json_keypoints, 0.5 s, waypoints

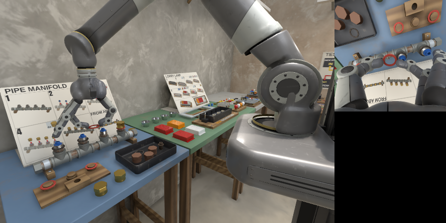R 632 114 979, 0 0 -100, 56 83 0, 30, tips 0 -29 158, 30 114 166, 0 24 160, -30 113 166. Base. Camera 119 510 1199, 45 -85 -27, -88 -47 -1
{"arm": {"points": [631.4, 113.9, 1098.9, 617.7, 93.8, 978.8, 645.5, 134.9, 979.0], "thumb": [0.0, -28.8, 157.5], "index": [30.3, 113.5, 165.9], "middle": [0.0, 24.2, 160.2], "ring": [-30.3, 113.5, 165.9]}, "base": [0.0, 0.0, 0.000]}

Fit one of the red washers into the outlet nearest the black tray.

{"arm": {"points": [644.9, 64.9, 1079.0, 630.1, 55.7, 959.0, 659.3, 74.4, 959.0], "thumb": [0.0, -27.3, 157.0], "index": [30.3, 114.0, 165.5], "middle": [0.0, 22.2, 159.5], "ring": [-30.3, 114.0, 165.5]}, "base": [0.1, 0.0, 0.000]}
